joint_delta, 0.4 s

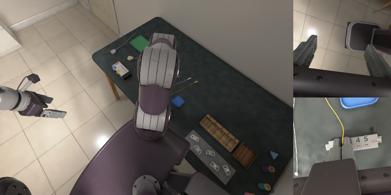R joints 63 25 79 95 21 -39 20, 117 -406 29, -7 -36 -93, -98 19 0, 7. L joints -17 33 -6 110 30 46 83, 422 -7 313, -9 -35 -93, -100 6 7, 94. Torso joints 791. Camera -21 -52 866, 27 -36 -90, -80 -60 0

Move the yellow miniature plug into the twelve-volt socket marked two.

R499500498501503503498513
